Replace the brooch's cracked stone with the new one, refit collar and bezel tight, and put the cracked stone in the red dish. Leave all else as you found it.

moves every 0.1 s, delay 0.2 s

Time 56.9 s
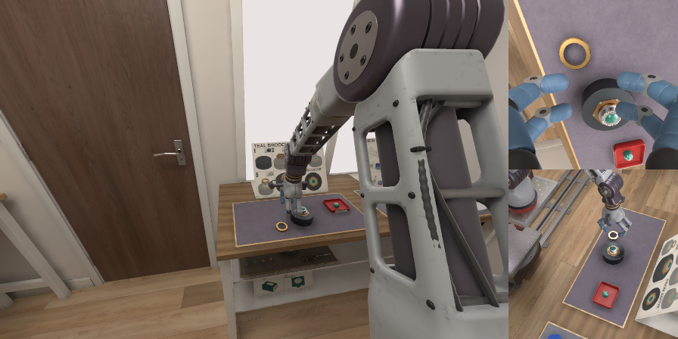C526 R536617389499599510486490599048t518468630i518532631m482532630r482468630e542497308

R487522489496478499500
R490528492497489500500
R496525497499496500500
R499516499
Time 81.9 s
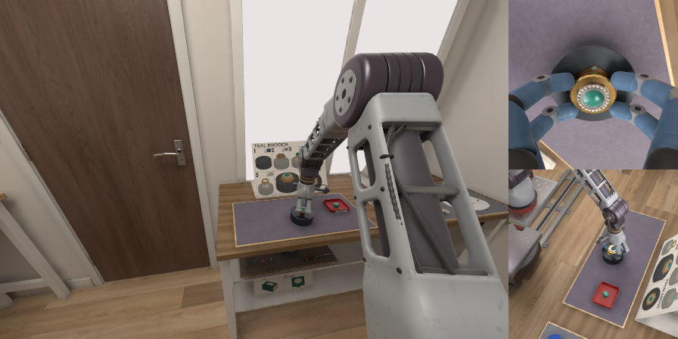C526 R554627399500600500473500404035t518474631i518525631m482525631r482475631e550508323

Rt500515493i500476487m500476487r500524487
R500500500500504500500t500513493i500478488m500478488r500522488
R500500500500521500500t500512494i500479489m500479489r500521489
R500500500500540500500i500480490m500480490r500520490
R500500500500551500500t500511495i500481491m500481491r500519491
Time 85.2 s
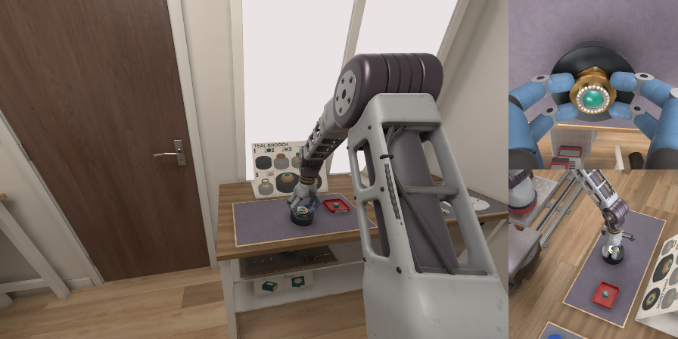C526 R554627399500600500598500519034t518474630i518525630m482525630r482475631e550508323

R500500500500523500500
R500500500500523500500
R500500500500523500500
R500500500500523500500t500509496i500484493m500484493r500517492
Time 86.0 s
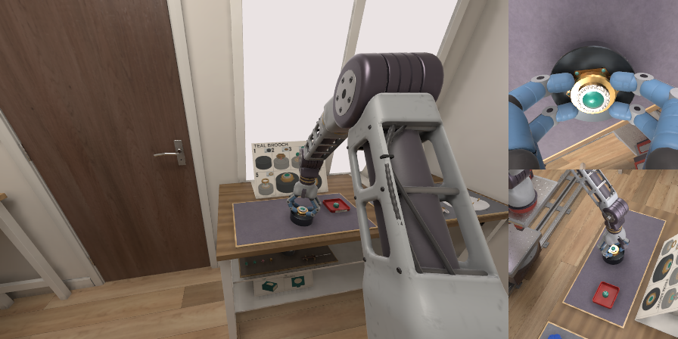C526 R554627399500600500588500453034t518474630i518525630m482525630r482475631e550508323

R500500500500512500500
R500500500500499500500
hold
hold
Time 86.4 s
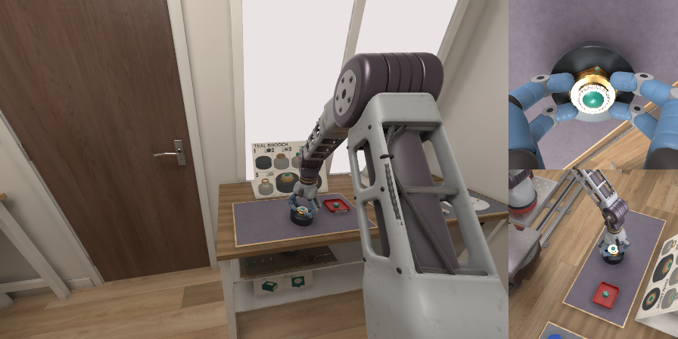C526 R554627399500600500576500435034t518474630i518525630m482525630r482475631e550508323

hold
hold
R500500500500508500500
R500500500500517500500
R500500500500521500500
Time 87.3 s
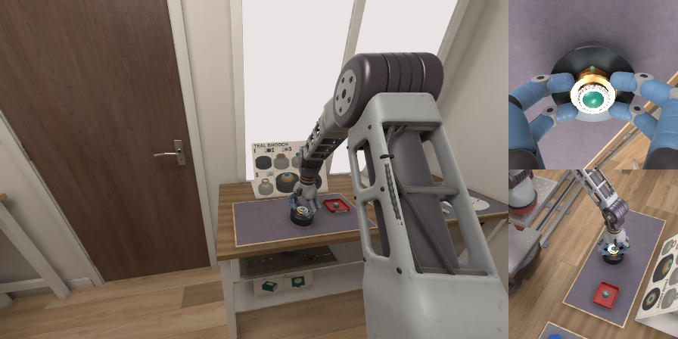C526 R554627399500600500564500423034t518474630i518525630m482525630r482475631e550508323

hold
Rt500507497i500488495m500488495r500513494
Rt500502499i500496498m500496498r500505498
Rt500499500i500501500m500500501r500500501
Rm500501500r500499500
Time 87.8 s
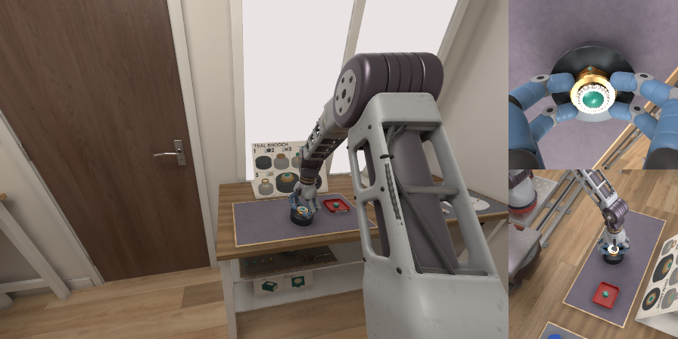C526 R554627399500600500558500419035t518474630i518525630m482525630r482475631e550508323

Rt500499500i500501500m500501500
Rt500498500i500501500m500501500r500498500
Rt500496500i500504500m500503500r500496500
Rt500495500i500507500m500507500r500493500
Rm500506500r500495500
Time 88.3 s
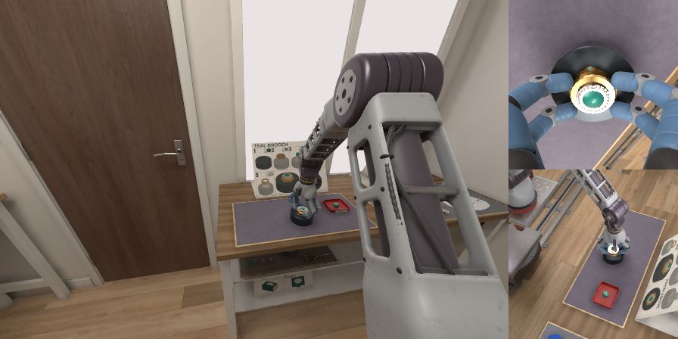C526 R554627399500600500557500418037t518473631i518526630m482526631r482474631e550508323

Ri500503500
Rm500501500
hold
hold
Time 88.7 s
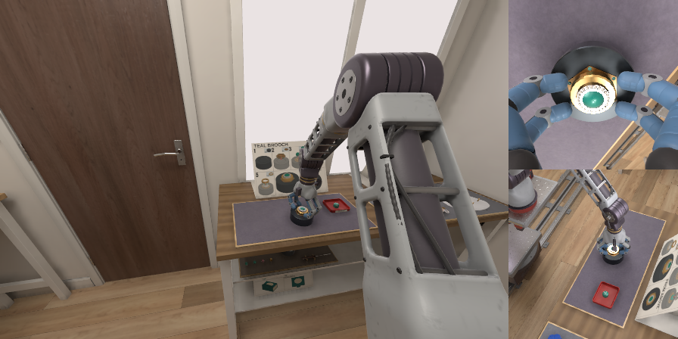C526 R554627399500600500557500418049t518468630i518532631m482532631r482468631e550508323

R500496500
R500490500
R500481500
R500474498501499500500t500498503i500502503m500502503r500498503
R500469492504496500500t500495507i500505507m500505507r500495507
R499467486508491499500i500505507m500505507
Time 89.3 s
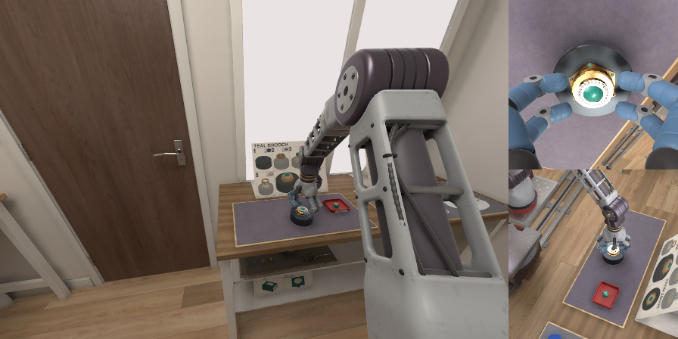C526 R554623399500600500557500418049t518468631i518532631m482532631r482468631e550506321

R499466479513487498500
R498467474516484497500
R499468471517483496500t500500501
R498470472517484495500
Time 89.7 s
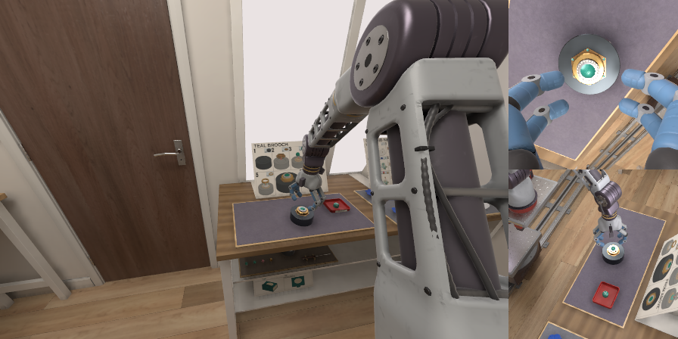C526 R554612395501600508563506423059t518463637i518537637m482538638r482463637e549497308

R499474476515486495500
R499479482511489495500
R500489490506494497500
hold
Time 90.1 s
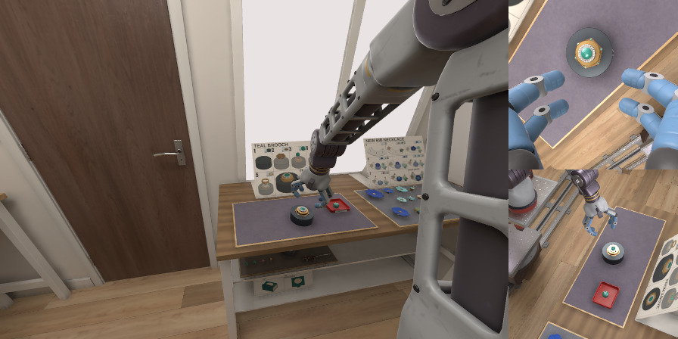C526 R553599385502595533580518443059t518463638i518538638m482538638r482463638e548486284

hold
hold
hold
hold
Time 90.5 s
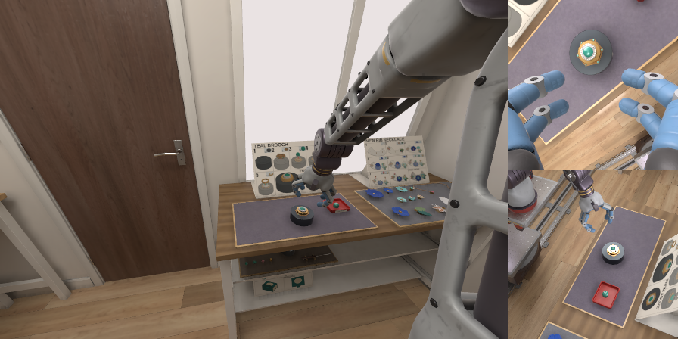C526 R553594381502592540585520450059t518463638i518538638m482538638r482463638e548484278

hold
hold
hold
hold
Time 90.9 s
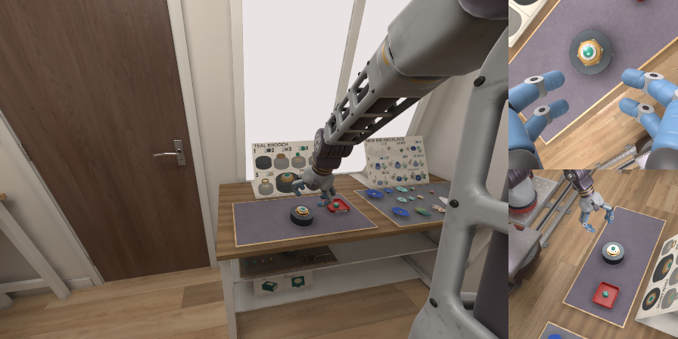C526 R553595381502592540584520450059t518463638i518538638m482538638r482463638e548484278

hold
hold
hold
hold
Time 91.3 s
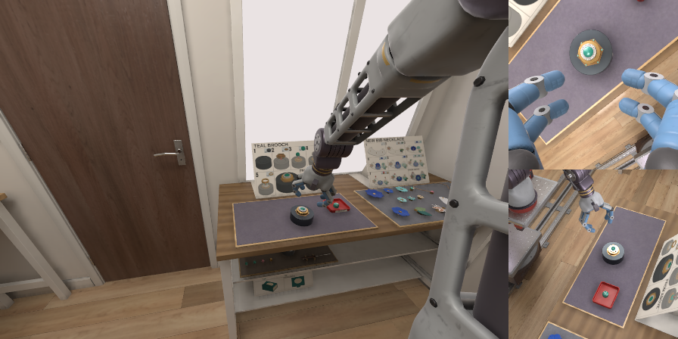C526 R553595381502592540584520450059t518463638i518538638m482538638r482463638e548484278

done
